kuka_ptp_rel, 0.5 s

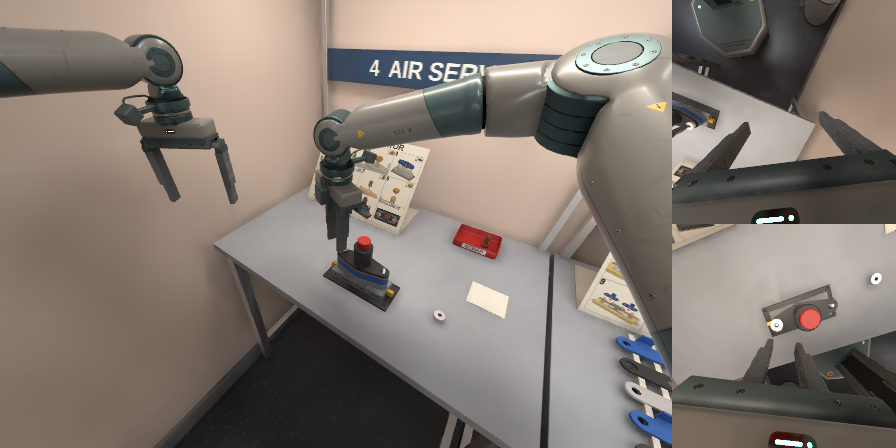R joints 115 7 -113 88 -64 73 131, 603 37 1005, 1 0 -100, -86 -51 -1, 39. L joints 130 46 -122 93 117 -88 38, 610 344 1112, 0 0 -100, 0 100 0, 128. Torso joints 664. Base. Camera 143 8 1403, 80 5 -60, 7 -100 0

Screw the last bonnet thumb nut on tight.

R: PTP_REL {A1 -2.15, A2 11.50, A3 1.30, A4 21.65, A5 -9.36, A6 -2.16, A7 -32.87}
R: GRIP(45.8)
L: PTP_REL {A1 -0.03, A2 -0.10, A3 0.01, A4 -0.06, A5 0.02, A6 0.00, A7 0.03}
